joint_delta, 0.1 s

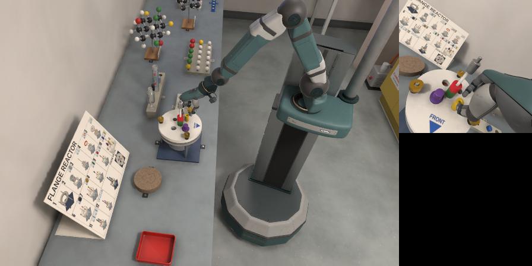R joints 71 24 125 -9 12, 251 -480 195, 14 -2 -99, 17 -98 5, 10, tips 15 31 122, 15 67 125, 7 45 63. Torso joints 700. Base. Camera 1177 -126 1173, -64 -20 -74, -35 93 5

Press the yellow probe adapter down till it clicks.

R495494490526452504t500495502i500501500m500499506 B500500500
